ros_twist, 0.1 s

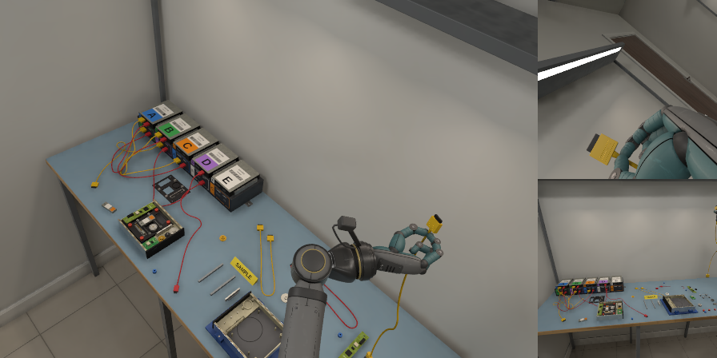R 528 88 647, 99 0 15, 1 -100 -1, 0, tips 16 31 91, 16 43 92, 6 37 55. Base. Camera -19 16 1203, 54 44 -72, 70 -70 10

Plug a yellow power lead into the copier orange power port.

twist: {linear: {x: 0.025, y: 0.134, z: -0.069}, angular: {x: -0.03, y: -0.05, z: -0.03}}
gripper: {position: 0.000}
thumb: {thumb_x: 0.000, thumb_y: 0.000, thumb_z: 0.000}
index: {index_x: 0.000, index_y: 0.000, index_z: 0.000}
middle: {middle_x: 0.000, middle_y: 0.000, middle_z: 0.000}
cmd_vel: {linear: {x: 0.000, y: 0.000}, angular: {z: 0.00}}
